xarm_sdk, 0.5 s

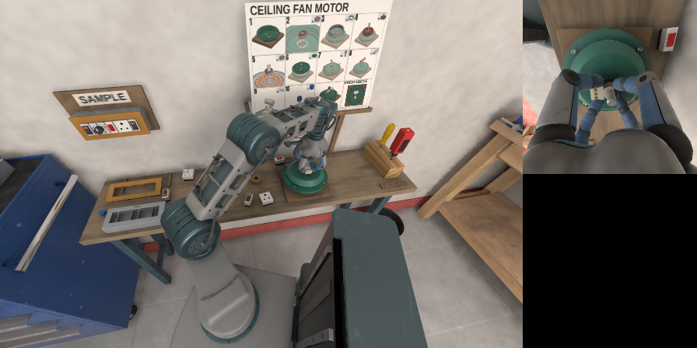R -101 -531 112, 3 -8 -100, -40 -91 6, 31, tips 0 -28 157, 21 0 156, 0 22 157, -30 0 157. Base. Head -78 48. Camera -44 85 703, 14 -66 -74, -98 -21 0
arm.set_servo_cartesian([-101.5, -530.8, 111.6, 176.7, -3.3, -23.7])
arm.set_gripper_position(162)
arm.move_thumb(0.0, -27.8, 157.1)
arm.move_index(21.2, 0.0, 155.9)
arm.move_middle(0.0, 21.8, 156.6)
arm.move_ring(-29.7, 0.0, 157.0)
base.move(0.0, 0.0, 0.0)
head.move(-77.9, 47.6)

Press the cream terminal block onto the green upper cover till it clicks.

arm.set_servo_cartesian([-101.4, -531.0, 112.7, 176.7, -3.4, -23.7])
arm.set_gripper_position(269)
arm.move_thumb(0.0, -38.2, 156.7)
arm.move_index(35.6, 0.0, 157.0)
arm.move_middle(0.0, 37.4, 157.0)
arm.move_ring(-40.2, 0.0, 156.7)
head.move(-77.8, 47.6)
